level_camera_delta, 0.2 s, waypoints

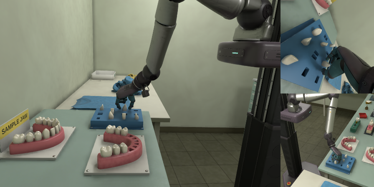R -64 303 912, -2 89 46, -100 0 -5, 19, tips 15 22 124, 15 70 126, 7 43 74, -10 41 66, -22 39 60. Base. Camera 352, 1 24 97, 100 -4 0

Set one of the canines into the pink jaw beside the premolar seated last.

R500502499500500500494t500503501i500494500m500500500r500500500l500500500 B500500500
